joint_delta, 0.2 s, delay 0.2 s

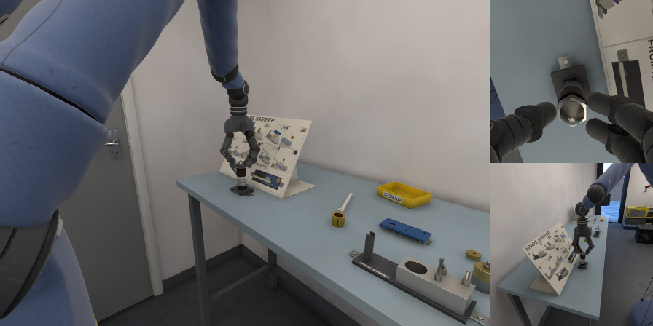R joints 142 -5 -140 97 -29 46 -144, 738 131 120, 0 0 -100, 93 -38 0, 31, tips 0 -27 177, 15 25 178, -15 27 178. Torso joints 533. Base. Camera 141 -574 389, 63 72 -28, 74 -67 -3

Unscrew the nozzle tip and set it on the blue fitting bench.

R460533567489384478849509t500496500i500505500m500503500 B500500500
